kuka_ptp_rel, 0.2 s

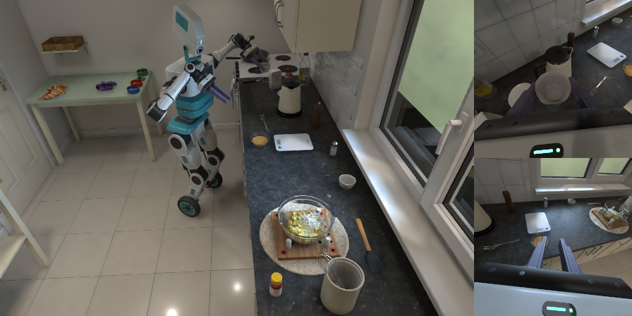R joints 94 71 -47 140 -103 93 59, 438 -259 1217, 82 7 -58, 8 -100 0, 31. L joints 139 76 -100 134 -98 82 58, 454 291 1204, 77 -1 -64, -2 -100 0, 80. Torso joints 375. Base. Camera 1205 -1648 2019, -37 70 -61, 90 43 -4

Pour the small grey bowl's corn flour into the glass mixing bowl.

R: PTP_REL {A1 -0.06, A2 0.11, A3 0.01, A4 -0.01, A5 0.01, A6 -0.11, A7 -0.07}
R: GRIP(31.9)
L: PTP_REL {A1 -3.38, A2 2.59, A3 -1.52, A4 -2.68, A5 -5.50, A6 -0.35, A7 -0.92}
L: GRIP(70.0)
